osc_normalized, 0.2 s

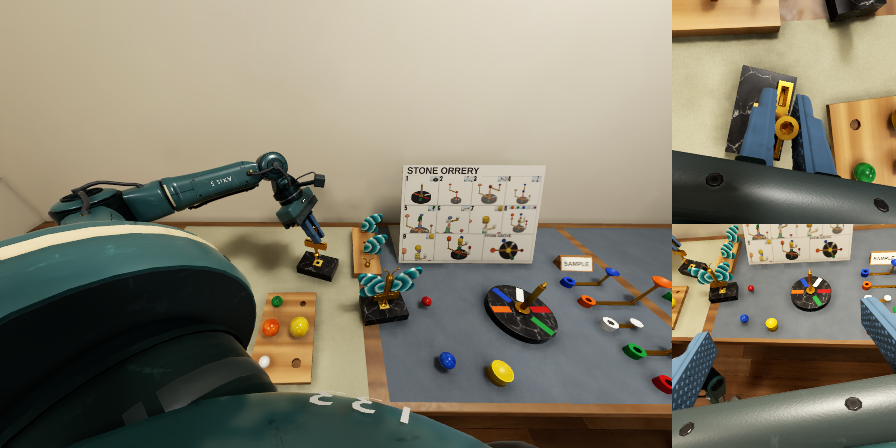R 299 -389 503, 57 65 -51, 77 -63 6, 110. L 406 371 147, 17 -47 -87, -93 -36 1, 13. Base. Head 39 39. Camera 96 55 545, 60 49 -63, 63 -77 0

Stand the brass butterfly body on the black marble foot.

[0.000, 0.000, 0.000, 0.000, 0.000, 0.000, -1.00, 0.039, 0.029, -0.092, 0.000, 0.000, 0.000, 1.00, 0.000, 0.000, 0.000, 0.000, 0.000]
